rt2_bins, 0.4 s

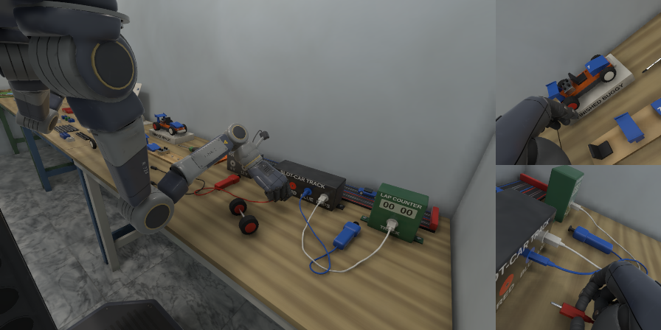R 485 -327 28, 26 -10 -96, -7 -99 9, 0, tips 17 35 105, 19 56 108, 6 45 63, -10 42 56, -22 42 51. L 427 539 196, 0 0 -100, -100 0 0, 96, tips 15 12 123, 21 -106 124, 4 -106 125, -13 -107 122, -28 -104 102. Base. Camera -59 -620 414, 72 56 -41, 62 -78 4

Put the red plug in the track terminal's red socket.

0 147 128 128 128 128 132 255 128 128 128 128 128 128 128 128 128 128 128 128 128 128 128 128 128 128 128 128 128 0 128 128 128 128 128 128 128 128 128 128 128 128 128 128 128 128 128 128
